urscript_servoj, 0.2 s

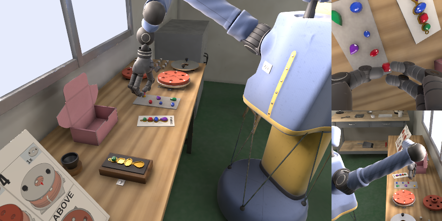R joints 128 36 -122 115 -68 17 128, 723 -194 882, 12 0 -99, 80 60 10, 7, tips 0 -18 159, 15 15 160, -15 8 159. Torso joints 468. Base. Camera 912 733 1361, -27 -81 -52, -95 32 0
servoj([2.2423, 0.6327, -2.1369, 2.0122, -1.1928, 0.2950, 2.2415])
rq_move(243)
set_thumb([0.000, -0.018, 0.159])
set_index([0.015, 0.015, 0.160])
set_middle([-0.015, 0.008, 0.159])
set_torso([0.468])
set_base([0.000, 0.000, 0.0000])

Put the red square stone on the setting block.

servoj([2.2827, 0.6212, -2.1239, 2.1010, -1.1398, 0.1310, 2.1450])
rq_move(255)
set_thumb([0.000, -0.015, 0.157])
set_index([0.015, 0.011, 0.158])
set_base([0.000, 0.000, -0.0004])
